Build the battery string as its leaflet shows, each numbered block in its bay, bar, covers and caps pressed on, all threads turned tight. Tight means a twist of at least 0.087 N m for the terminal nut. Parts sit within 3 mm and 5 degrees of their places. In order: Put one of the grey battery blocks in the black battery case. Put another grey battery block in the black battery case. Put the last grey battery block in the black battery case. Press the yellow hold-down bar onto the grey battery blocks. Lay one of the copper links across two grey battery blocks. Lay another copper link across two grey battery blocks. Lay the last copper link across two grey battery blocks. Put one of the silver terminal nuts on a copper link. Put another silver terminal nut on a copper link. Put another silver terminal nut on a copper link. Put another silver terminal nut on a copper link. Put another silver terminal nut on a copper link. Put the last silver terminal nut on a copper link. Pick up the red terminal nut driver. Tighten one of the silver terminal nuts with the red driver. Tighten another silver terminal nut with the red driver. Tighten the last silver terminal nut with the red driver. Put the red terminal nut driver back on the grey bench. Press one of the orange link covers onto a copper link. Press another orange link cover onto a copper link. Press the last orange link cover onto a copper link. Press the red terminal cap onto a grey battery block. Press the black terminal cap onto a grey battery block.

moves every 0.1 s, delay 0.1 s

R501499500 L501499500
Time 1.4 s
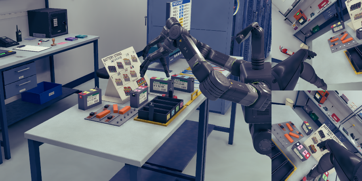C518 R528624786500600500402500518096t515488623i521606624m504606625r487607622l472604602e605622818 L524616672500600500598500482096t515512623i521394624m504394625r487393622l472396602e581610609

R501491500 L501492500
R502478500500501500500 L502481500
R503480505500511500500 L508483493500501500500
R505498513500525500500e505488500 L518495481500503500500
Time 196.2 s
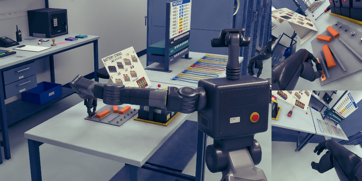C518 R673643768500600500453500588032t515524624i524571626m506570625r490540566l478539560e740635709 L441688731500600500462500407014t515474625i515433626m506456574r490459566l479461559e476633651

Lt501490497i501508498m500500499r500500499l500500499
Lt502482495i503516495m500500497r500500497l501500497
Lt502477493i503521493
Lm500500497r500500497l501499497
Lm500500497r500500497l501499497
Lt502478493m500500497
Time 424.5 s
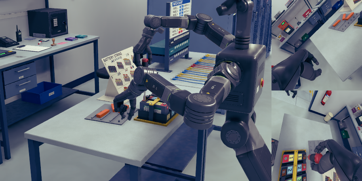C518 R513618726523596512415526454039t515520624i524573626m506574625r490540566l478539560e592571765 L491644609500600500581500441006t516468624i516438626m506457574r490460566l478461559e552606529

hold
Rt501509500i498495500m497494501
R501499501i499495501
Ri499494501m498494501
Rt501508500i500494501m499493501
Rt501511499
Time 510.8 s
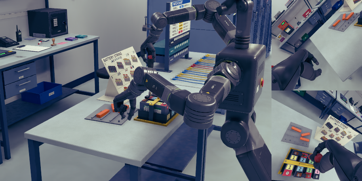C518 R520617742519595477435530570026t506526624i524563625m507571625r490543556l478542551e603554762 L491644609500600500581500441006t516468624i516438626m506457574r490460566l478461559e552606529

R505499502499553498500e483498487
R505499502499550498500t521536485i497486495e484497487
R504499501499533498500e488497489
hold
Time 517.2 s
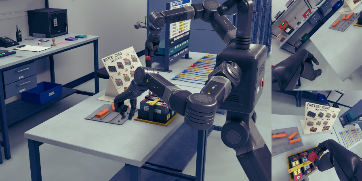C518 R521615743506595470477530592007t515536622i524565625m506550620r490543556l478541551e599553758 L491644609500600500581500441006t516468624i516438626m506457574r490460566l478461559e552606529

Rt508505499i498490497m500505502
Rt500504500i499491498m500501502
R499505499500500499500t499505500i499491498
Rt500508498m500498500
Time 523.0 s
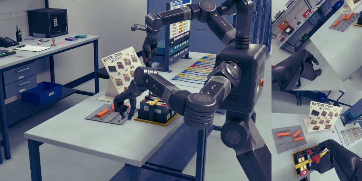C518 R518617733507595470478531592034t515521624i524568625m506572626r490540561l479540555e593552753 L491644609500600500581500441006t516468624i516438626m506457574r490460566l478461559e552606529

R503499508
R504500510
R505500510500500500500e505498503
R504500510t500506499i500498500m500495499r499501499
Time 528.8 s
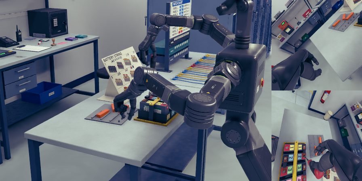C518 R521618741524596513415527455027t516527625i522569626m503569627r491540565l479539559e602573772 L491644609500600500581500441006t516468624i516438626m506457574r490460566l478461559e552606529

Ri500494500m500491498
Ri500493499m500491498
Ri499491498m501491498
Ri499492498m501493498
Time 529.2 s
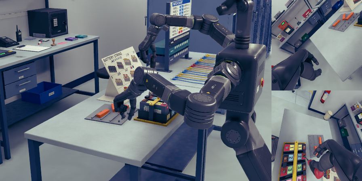C518 R521618741524596513415527455016t516529624i522561626m503558625r491540565l479539559e602573772 L491644609500600500581500441006t516468624i516438626m506457574r490460566l478461559e552606529

Ri499492498
hold
hold
hold
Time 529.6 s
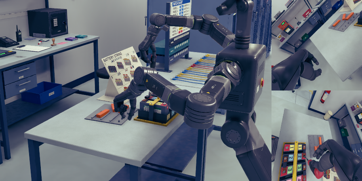C518 R521618741524596513415527455009t516529624i521552624m504553624r491540565l479539559e602573772 L491644609500600500581500441006t516468624i516438626m506457574r490460566l478461559e552606529

Rt499499500i503514501m502513501
Rt499493500i503518501m502519501
Rt499488500i502522501m502521501
Rt499484500i501520501m501520501
Rt500486500i500515500m500514500
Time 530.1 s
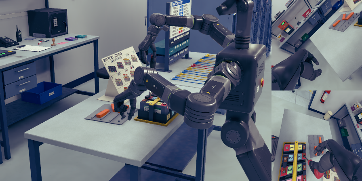C518 R521618741524596513415527455032t515523624i523569625m506570625r491540565l479539559e602573772 L491644609500600500581500441006t516468624i516438626m506457574r490460566l478461559e552606529

Rm500508500
Rt500496500
Rt500499500
hold
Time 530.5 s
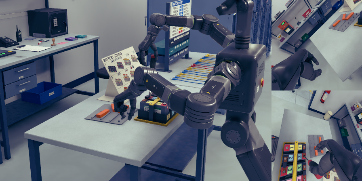C518 R521618741524596513415527455060t515509624i523584625m507584625r491540565l479539559e602573772 L491644609500600500581500441006t516468624i516438626m506457574r490460566l478461559e552606529

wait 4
R504500507500499499500
R507500512e506498502
R508500515501500499500
R508499514501500498500
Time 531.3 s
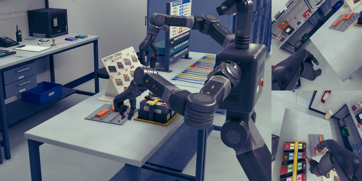C518 R522618743525596513416528454060t515509624i523584625m507584625r491540565l479539559e603573772 L491644609500600500581500441006t516468624i516438626m506457574r490460566l478461559e552606529

R508499514501500498500
R507500512
R505500508
R503500503500500499500
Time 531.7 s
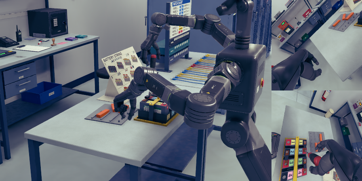C518 R525618749527595514416530454060t515509624i523584625m507584625r491540565l479539559e605573774 L491644609500600500581500441006t516468624i516438626m506457574r490460566l478461559e552606529

hold
hold
hold
R501499501
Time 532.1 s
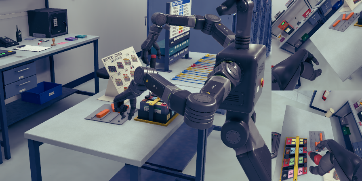C518 R525618749527595514417531454060t515509624i523584625m507584625r491540565l479539559e606573774 L491644609500600500581500441006t516468624i516438626m506457574r490460566l478461559e552606529

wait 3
Rt500503500i500497500m500498500
Rt500508500i500492500m500492500
Rt500512500i500488500m500488500
Rt500511500i500488500m500488500
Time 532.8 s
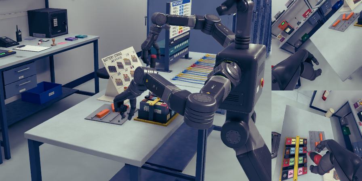C518 R525618749527595514417531455050t515514624i523579625m506579625r491540565l479539559e606573774 L491644609500600500581500441006t516468624i516438626m506457574r490460566l478461559e552606529

Rt500510500i500489500m500488500
Rt500510500i500489500m500489500
Rt500499500i500499500m499500500
Rt500505499m500499499l500500499
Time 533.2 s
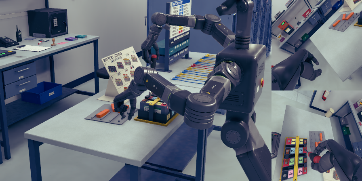C518 R525618749527595514416531455031t515521625i524567626m507568626r491540565l479539559e606573774 L491644609500600500581500441006t516468624i516438626m506457574r490460566l478461559e552606529

Rt501508498m500498498r500500497l501500497
Rt500505499m500499499
Rt500506499i500497500m500495499
Rt500505499r499500497l500500498
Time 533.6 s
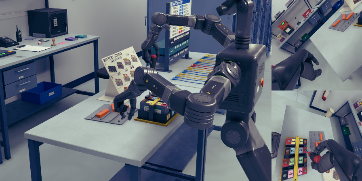C518 R525618749527595514416531455032t515523624i524569625m506570625r491540563l479539557e606573774 L491644609500600500581500441006t516468624i516438626m506457574r490460566l478461559e552606529

hold
hold
R499499498t500506499r500501498l500501499
R498499494t500507499l500501499
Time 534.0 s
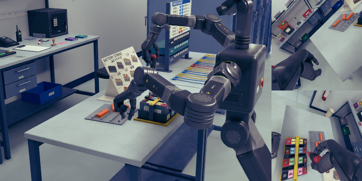C518 R525618749527595514416531455031t515522624i524568626m506569626r490540561l479539555e606573774 L491644609500600500581500441006t516468624i516438626m506457574r490460566l478461559e552606529

R497499492
R497499492r500501499
R496499493i499497499m500495498l500500499
R497499493t500508498r500501499
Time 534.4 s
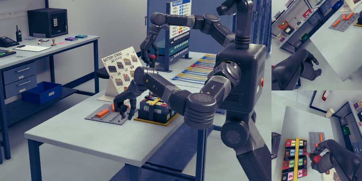C518 R523617746527595515417531455031t515523624i524568626m506569626r490542559l478540554e604572773 L491644609500600500581500441006t516468624i516438626m506457574r490460566l478461559e552606529

R497499493500499501500
R497500492l501501499
R497500492t500505500i500499500m500496499
R497499493500500500500l501500500
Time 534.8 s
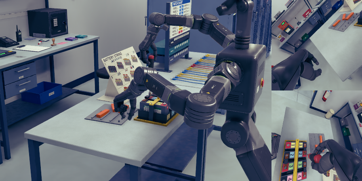C518 R522617743527595515417531454029t515523624i523567625m506568626r490542558l478541553e601572771 L491644609500600500581500441006t516468624i516438626m506457574r490460566l478461559e552606529

R498499496t500506499
Rt500505499r500500501
R501500501l500500501
hold
hold
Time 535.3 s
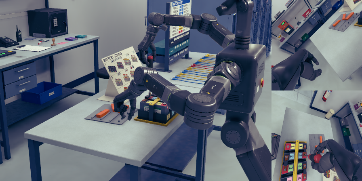C518 R520617741527595515417531454029t515524624i524567625m506568626r490542559l479541553e600572770 L491644609500600500581500441006t516468624i516438626m506457574r490460566l478461559e552606529

hold
hold
R501501501
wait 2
Rt500506499i500498499m500495498
Rt500507499i500497499m500494498r500500499l500500499
hold
Rr500500498
hold
Rt500507499i499499500m500495499
R502500502500498500500t500503500i500499500m500498500r500500501
R502500501500496500500t500499500i500501500m500501500r500500501
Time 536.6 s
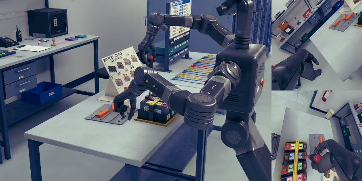C518 R520617741527595515417531454029t515523624i524566625m506568626r490542558l478541553e600572770 L491644609500600500581500441006t516468624i516438626m506457574r490460566l478461559e552606529

R502501501499491501500t500499500
R502501501499486502500t500498500i500502500m500502500e500504502
R503500501498481502500t499498500i500503500m500503500
R503500501498478502500t499497500i500503500m500504500
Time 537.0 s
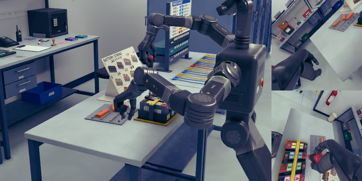C518 R521618741524596518423530444032t516521625i524567625m506569626r490542558l478541553e600573771 L491644609500600500581500441006t516468624i516438626m506457574r490460566l478461559e552606529

R502500501498484501500
R501499501499493501500t500500499i500503500m500502500r500500502l500500502
Rt500501500r500498503l500499504
R502499500500500500500r500498504
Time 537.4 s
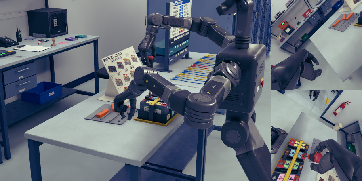C518 R521618741518596520436527428038t515519624i524571625m506573626r490542559l478541553e599576772 L491644609500600500581500441006t516468624i516438626m506457574r490460566l478461559e552606529

Rt500504500i497495500m498496499r499501503l501498503
Rt501509500i498495501m497494501
R501499501i499494501m498494501
Rt501508500i500494500m499494501
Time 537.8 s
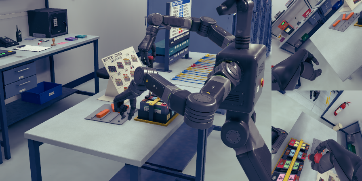C518 R521618741518596520436527428032t515523624i522569625m504570625r490542563l479539558e599576772 L491644609500600500581500441006t516468624i516438626m506457574r490460566l478461559e552606529

Rt501512499i501494500m499494501
Rt501516498m499494501
Rt502520496i500494500m500493500
Rt501519495i499494500m501492498
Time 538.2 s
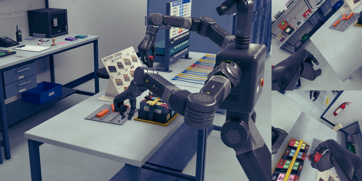C518 R521617741517596520436527428028t516526626i523568627m502568629r489542563l479538558e599576772 L491644609500600500581500441006t516468624i516438626m506457574r490460566l478461559e552606529

Rt500517496i498494500m501492498
hold
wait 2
R502501502500497499500
R502499502501495499500
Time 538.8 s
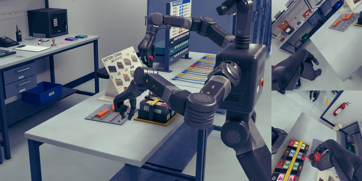C518 R521617741517597520436526427027t516527626i522570628m502569629r489542563l479538558e599576772 L491644609500600500581500441006t516468624i516438626m506457574r490460566l478461559e552606529

R501497501501496500500
R501494501
R502492501
R502491501e500492497
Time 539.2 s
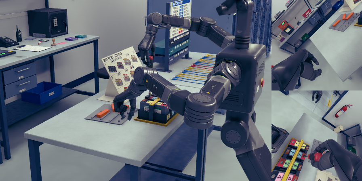C518 R521617741516596521440526424027t516528626i522570629m502569630r489542563l479538558e599576771 L491644609500600500581500441006t516468624i516438626m506457574r490460566l478461559e552606529

R502494501
hold
hold
hold
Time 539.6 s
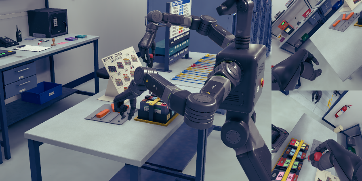C518 R521614741516596521440527425026t516529626i522570629m502569630r489542563l479538558e599574771 L491644609500600500581500441006t516468624i516438626m506457574r490460566l478461559e552606529

hold
hold
hold
R501498500
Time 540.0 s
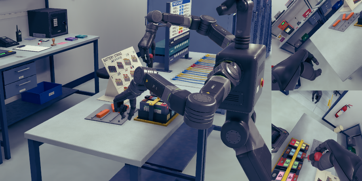C518 R521614741516596521440527425026t516529626i522570629m502569630r489542563l479538558e599574771 L491644609500600500581500441006t516468624i516438626m506457574r490460566l478461559e552606529

hold
R502498500
hold
hold
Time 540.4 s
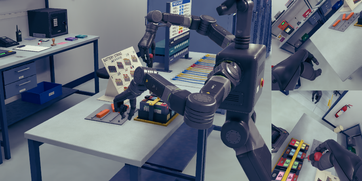C518 R521614741516596521440527425026t516529626i522570629m502569630r489542563l479538558e599574771 L491644609500600500581500441006t516468624i516438626m506457574r490460566l478461559e552606529

R502490503
R504483507
R510487519499502500500
R516497531499505500500
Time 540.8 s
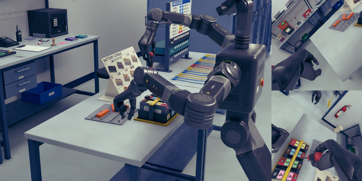C518 R522611742516596521440527424026t516529626i522570629m502569630r489542563l479538558e599573770 L491644609500600500581500441006t516468624i516438626m506457574r490460566l478461559e552606529

R518503535499505500500
R516504531499504501500e519506511
R509504519e512502506
R504504508500501500500
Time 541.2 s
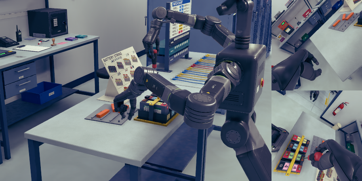C518 R528611755517597519435525428026t516529626i522570629m502569630r489542563l479538558e607575775 L491644609500600500581500441006t516468624i516438626m506457574r490460566l478461559e552606529

hold
R501501500
hold
hold
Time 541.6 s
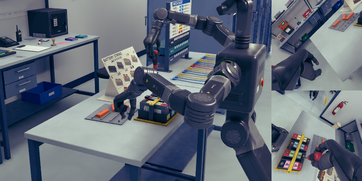C518 R529613757517597518435525429026t516529626i522570629m502569630r489542563l479538558e608576776 L491644609500600500581500441006t516468624i516438626m506457574r490460566l478461559e552606529

hold
hold
hold
hold
hold
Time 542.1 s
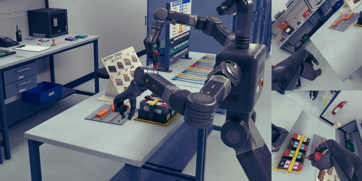C518 R529613757517597518435525429026t516529626i522570629m502569630r489542563l479538558e608576776 L491644609500600500581500441006t516468624i516438626m506457574r490460566l478461559e552606529

R502499501496498502500
R503499502493497504500
R503500503494498503500
R502500502
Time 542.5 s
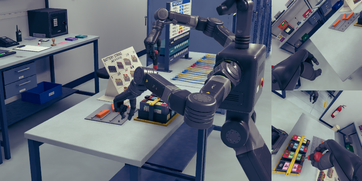C518 R529613757514598513436519426026t516529626i522570629m502569630r489542563l479538558e610577777 L491644609500600500581500441006t516468624i516438626m506457574r490460566l478461559e552606529

hold
R500500500
hold
hold
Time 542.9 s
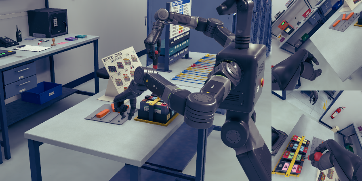C518 R529613757514598512436518425026t516529626i522570629m502569630r489542563l479538558e610578777 L491644609500600500581500441006t516468624i516438626m506457574r490460566l478461559e552606529

hold
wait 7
R502500500
R502502500
hold
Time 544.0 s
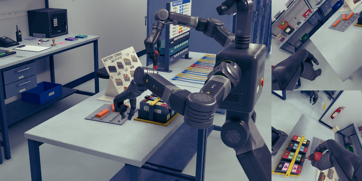C518 R529614757514598512436518425026t516529626i522570629m502569630r489542563l479538558e610578778 L491644609500600500581500441006t516468624i516438626m506457574r490460566l478461559e552606529

R501501501
hold
R501501500
hold
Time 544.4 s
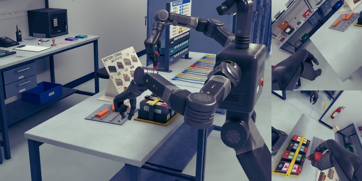C518 R529615757514598512436518425026t516529626i522570629m502569630r489542563l479538558e610579778 L491644609500600500581500441006t516468624i516438626m506457574r490460566l478461559e552606529

R501500500
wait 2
R501500500
hold
R501501501
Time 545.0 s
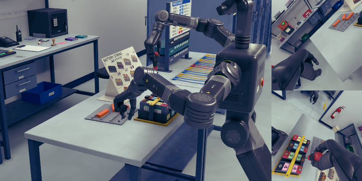C518 R529615757514598512436518425026t516529626i522570629m502569630r489542563l479538558e610579778 L491644609500600500581500441006t516468624i516438626m506457574r490460566l478461559e552606529

hold
hold
hold
R501500500
R501502500
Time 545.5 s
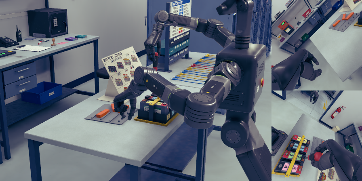C518 R529616757514598512436518425026t516529626i522570629m502569630r489542563l479538558e611579778 L491644609500600500581500441006t516468624i516438626m506457574r490460566l478461559e552606529

R501503500
R501502500
R501501500
hold
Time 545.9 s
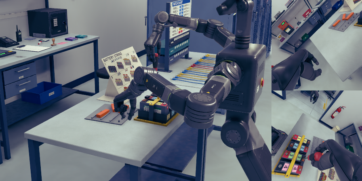C518 R529617757514598512436518425026t516529626i522570629m502569630r489542563l479538558e611580778 L491644609500600500581500441006t516468624i516438626m506457574r490460566l478461559e552606529

hold
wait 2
R501500501500505500500
R501500501500514500500
R501500501500531500500e516493503
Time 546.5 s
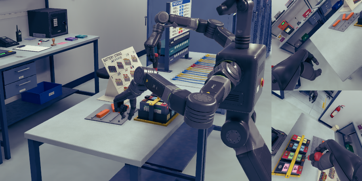C518 R529617757514598511432518428026t516529626i522570629m502569630r489542563l479538558e611580778 L491644609500600500581500441006t516468624i516438626m506457574r490460566l478461559e552606529

R501500501500545500500
R501500501500553500500
R501500501500554500500e514483498
R500500501500555501500
